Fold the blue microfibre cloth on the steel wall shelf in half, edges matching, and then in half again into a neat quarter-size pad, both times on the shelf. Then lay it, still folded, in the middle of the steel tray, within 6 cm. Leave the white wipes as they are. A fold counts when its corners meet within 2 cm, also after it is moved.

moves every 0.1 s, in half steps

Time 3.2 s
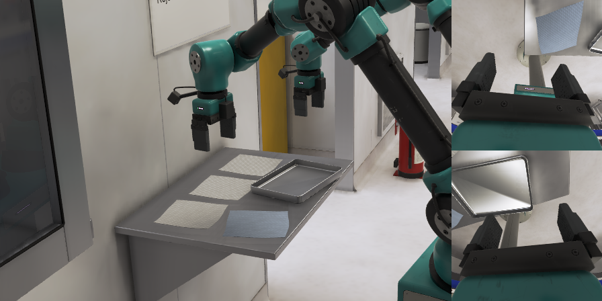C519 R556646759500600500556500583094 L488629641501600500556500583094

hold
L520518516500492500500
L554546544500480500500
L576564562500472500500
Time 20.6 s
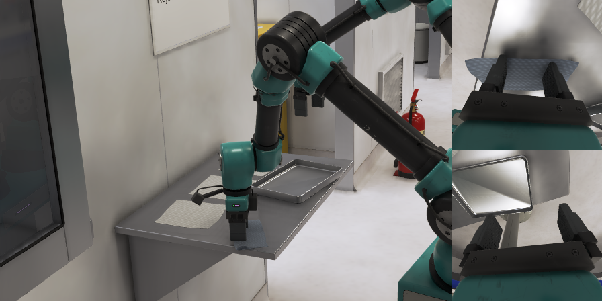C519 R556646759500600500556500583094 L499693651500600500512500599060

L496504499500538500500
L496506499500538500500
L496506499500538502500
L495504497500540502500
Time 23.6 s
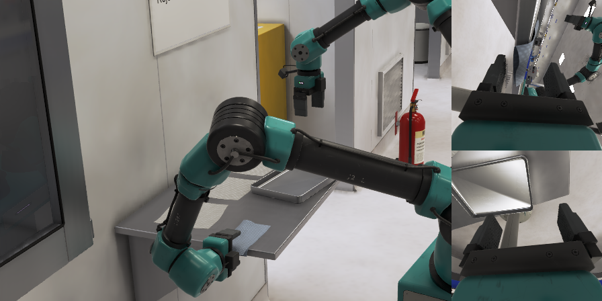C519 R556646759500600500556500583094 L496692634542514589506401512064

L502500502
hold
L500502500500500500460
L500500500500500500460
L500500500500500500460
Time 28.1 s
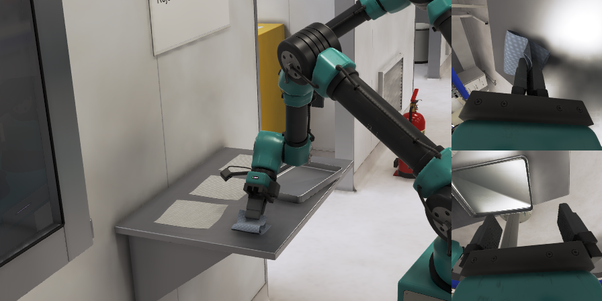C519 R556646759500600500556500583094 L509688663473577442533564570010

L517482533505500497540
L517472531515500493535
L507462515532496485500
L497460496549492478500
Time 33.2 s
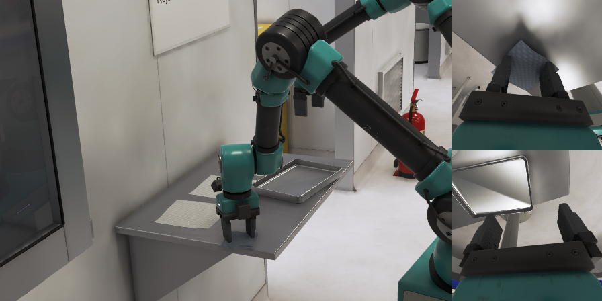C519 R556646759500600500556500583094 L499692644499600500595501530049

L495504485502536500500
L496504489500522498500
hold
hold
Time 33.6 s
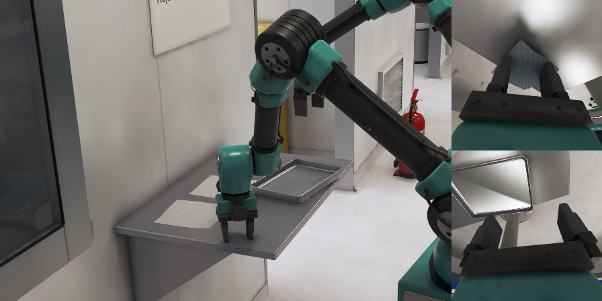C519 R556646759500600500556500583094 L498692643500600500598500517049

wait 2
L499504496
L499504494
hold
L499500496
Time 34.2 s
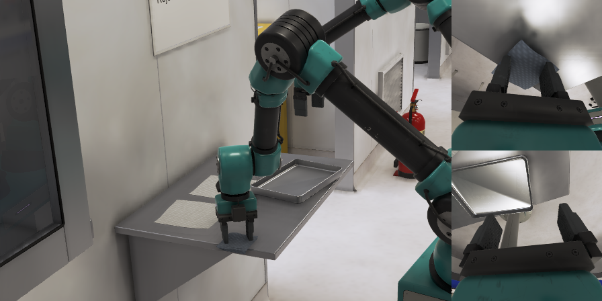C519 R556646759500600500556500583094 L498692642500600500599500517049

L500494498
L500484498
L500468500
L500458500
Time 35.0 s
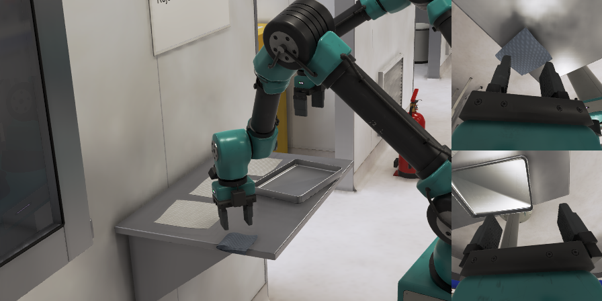C519 R556646759500600500556500583094 L498682642504600502594496535050

L499490496506436489500
L501490494509430486500
L501492494513430485500
L499492494515432485500
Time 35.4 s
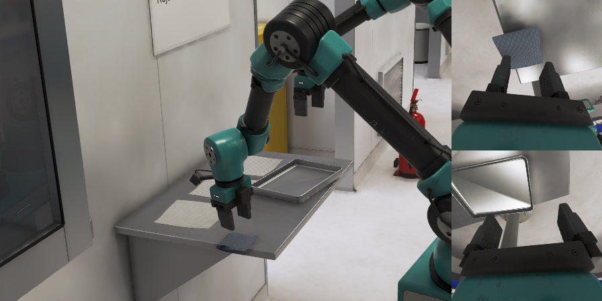C519 R556646759500600500556500583094 L498680640510599514563483576050

L498494492519444484500
L498496490522462485514
L497498484525480485500
L496498478531494483500
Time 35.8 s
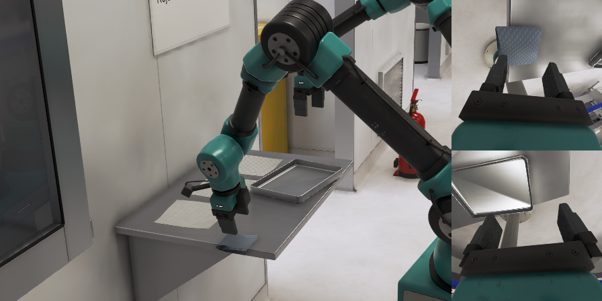C519 R556646759500600500556500583094 L498679638516593534539463584063

L492498471539500482500
L490500469543500479500
L487500468548500476500
L487500466552502475500
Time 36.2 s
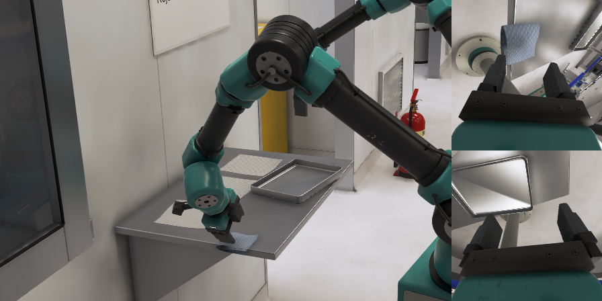C519 R556646759500600500556500583094 L495679631529573562531431566064

L487508466556502474500
L489522474556500474500
L489536478554500475500
L493548483550502476500
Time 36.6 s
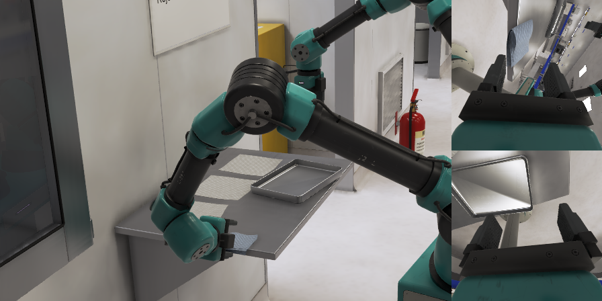C519 R556646759500600500556500583094 L492684626539536585516407532064

L499548494541502480500
L508542511531500483500
L513528524520500490500
L514516528509500494500
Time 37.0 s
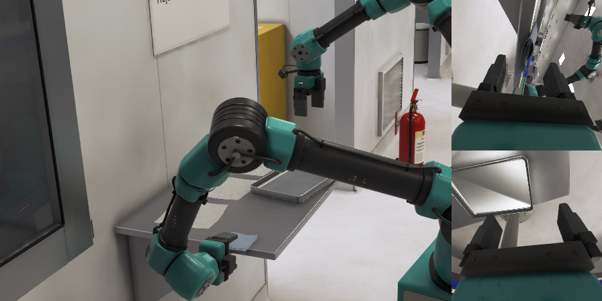C519 R556646759500600500556500583094 L494692629542514589506401512064

L514504528
L514502528500500500500
L510502520
hold
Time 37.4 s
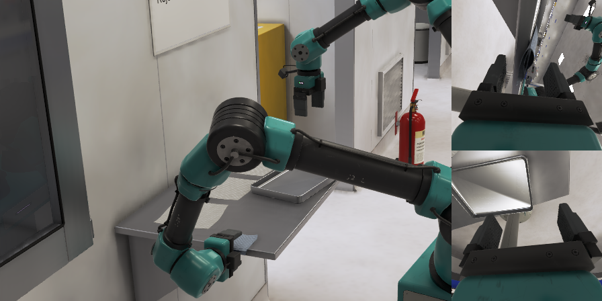C519 R556646759500600500556500583094 L496692633542513590506401512064

hold
L500500500500500500460
L500500500500500500460
L500500500500500500460
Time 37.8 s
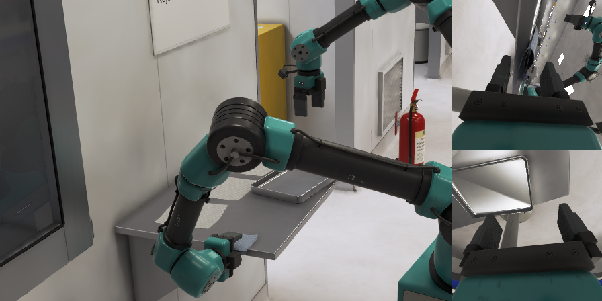C519 R556646759500600500556500583094 L496692633542513590506401512046

L500500500500500500460
L500500500500500500460
L500500500500500500467
hold
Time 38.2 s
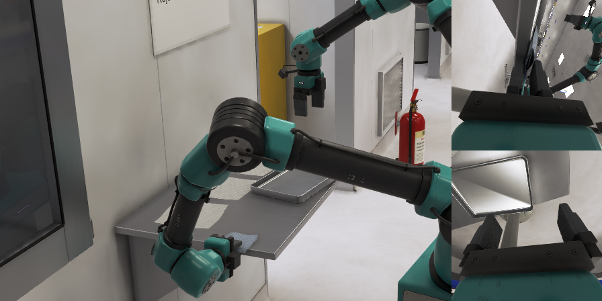C519 R556646759500600500556500583094 L496692633542513590506401512010

hold
hold
hold
hold
L500488500495500503500
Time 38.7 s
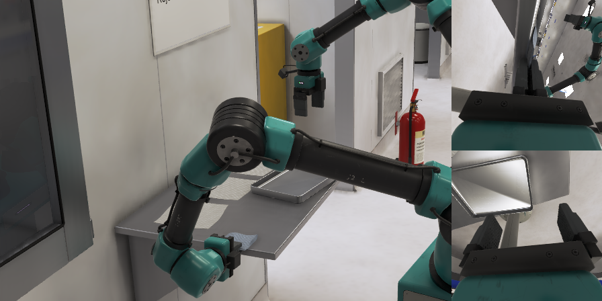C519 R556646759500600500556500583094 L496692634542513590506401512004

L500466498487500507500
L504438509476502511500
L514416528468504515500
L522414547469506517500
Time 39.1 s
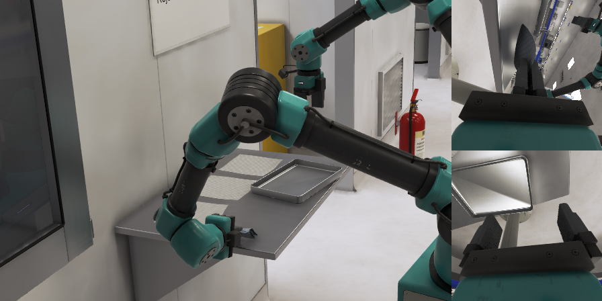C519 R556646759500600500556500583094 L498680636542530586513405527004

L528428560474508513500
L533452573483508507500
L535470583493506504500
L537482594498506502500
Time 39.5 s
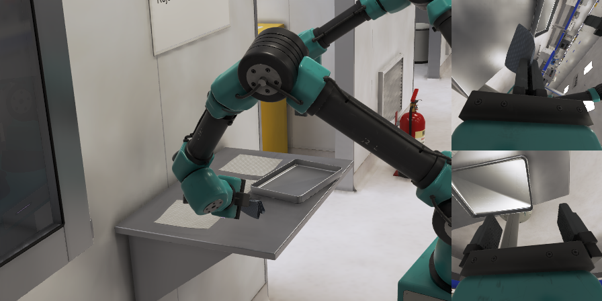C519 R556646759500600500556500583094 L505668651544545578522410539004

L542486608498508502500
L546486617498508500500
L550488625500508500500
L550490627500506502500
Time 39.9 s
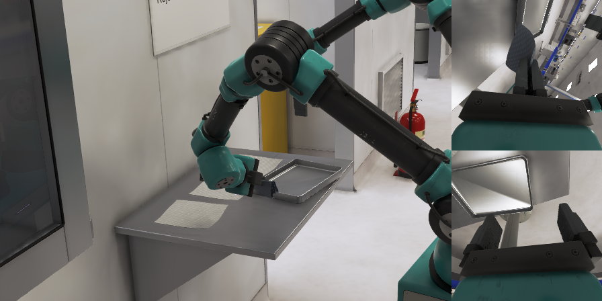C519 R556646759500600500556500583094 L515665677548546575525411538004

L554492626500506500500
L555494621500506500500
L554496616
L557496609500502500500
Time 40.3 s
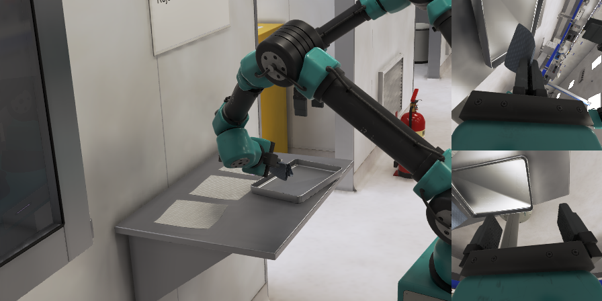C519 R556646759500600500556500583094 L527664704551546572527411538004

L556498597
L557504589
L558508586
L555514581502500500500
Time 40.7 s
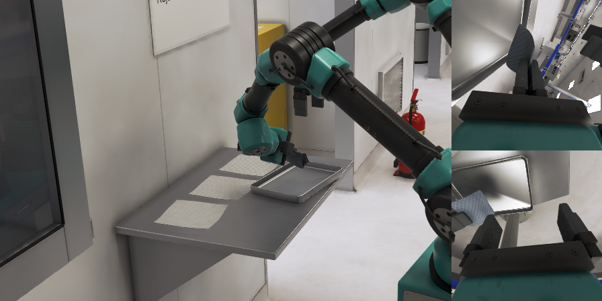C519 R556646759500600500556500583094 L540664724552546572527411538004

L552518577
L551522571502500500500
L553526573502500500500
L539520551
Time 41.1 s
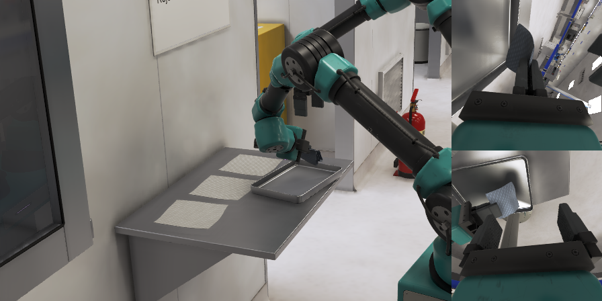C519 R556646759500600500556500583094 L552669740552545572527411537004

L517508521
hold
hold
L498500498
hold
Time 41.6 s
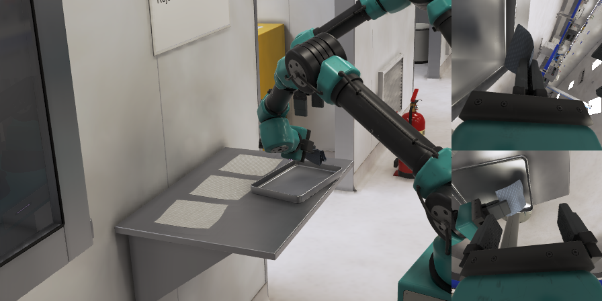C519 R556646759500600500556500583094 L554670743552545572527411537004

hold
L498500498
hold
hold
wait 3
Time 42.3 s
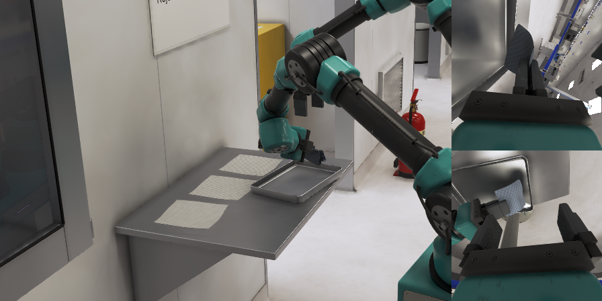C519 R556646759500600500556500583094 L554670743552545572527411537004

L495520497496498503500
L490538490493498504500
L481540477489500506500
L475532466486500511500
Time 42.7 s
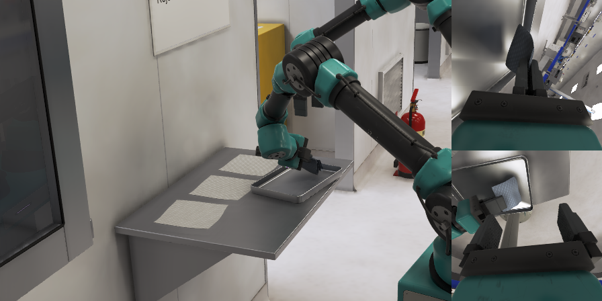C519 R556646759500600500556500583094 L550677739550551570530414542004

L474528462484500511500
L474528460482500512500
L474528464480500514500
L478528472480500514500
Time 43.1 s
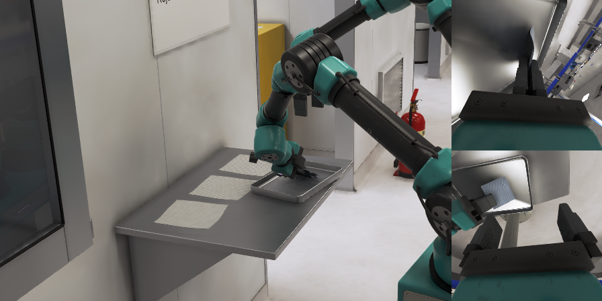C519 R556646759500600500556500583094 L545683731544565562537424553004

L485528476482500514500
L489524484484500511500
L494514493
L500506498496500503500
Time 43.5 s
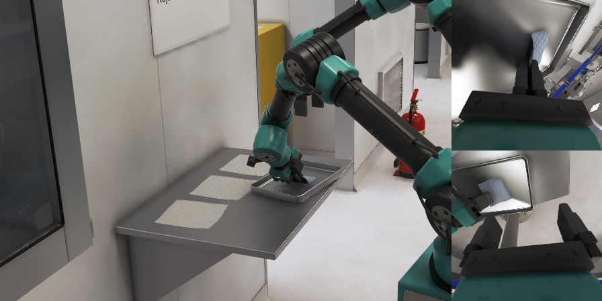C519 R556646759500600500556500583094 L543688728540573556542431559004

hold
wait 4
L502502500
hold
hold
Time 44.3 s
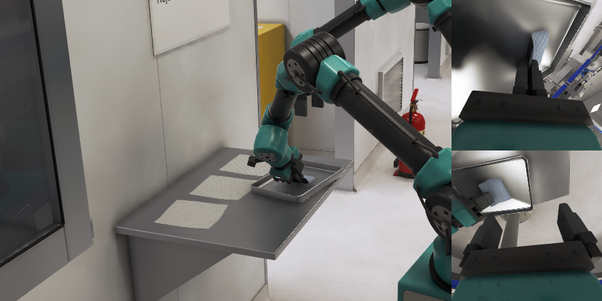C519 R556646759500600500556500583094 L543688728540573556542432559004

hold
L503496504487500509540
L501492504475500519540
L498490498470500522538
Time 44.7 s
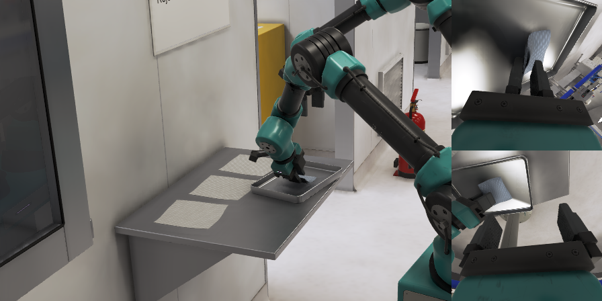C519 R556646759500600500556500583094 L543687729533582546548443567021

L489486488470498522500
L483466479477498517500
L480444473486500511500
L483424475493500506500
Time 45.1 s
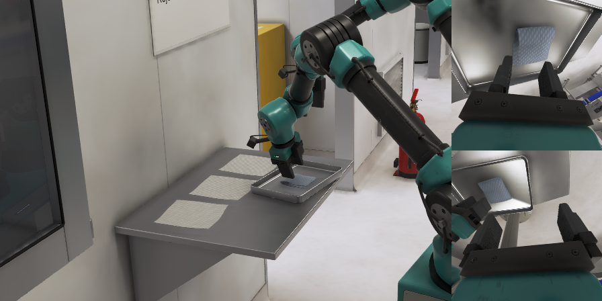C519 R556646759500600500556500583094 L540678724524591534553459574046

L486410480
L489394486
L494388491
L499430496
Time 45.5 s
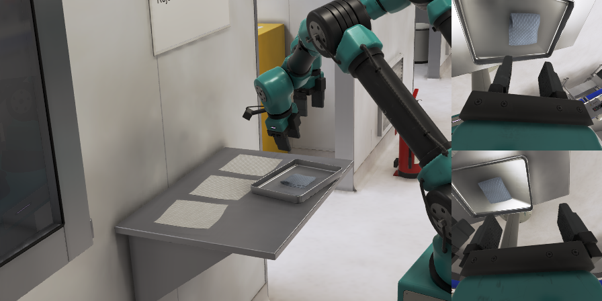C519 R556646759500600500556500583094 L538655721523591534553459575046

L500474500
hold
hold
hold
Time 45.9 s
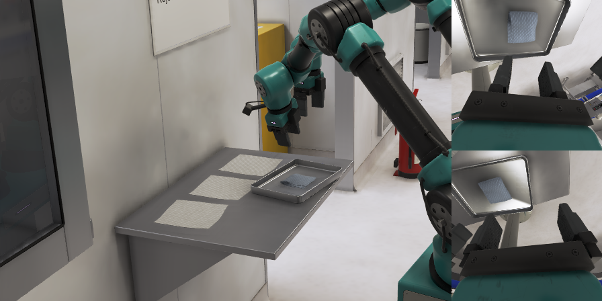C519 R556646759500600500556500583094 L538655721523591533553459575046

hold
hold
hold
hold
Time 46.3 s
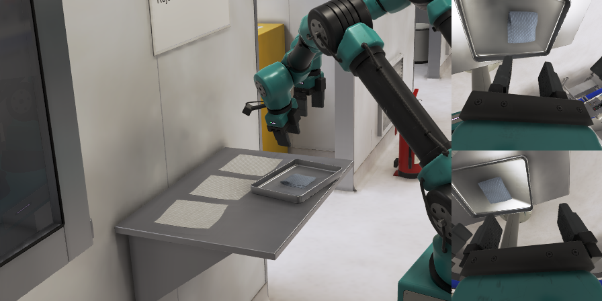C519 R556646759500600500556500583094 L538655721523591533553459575046

done
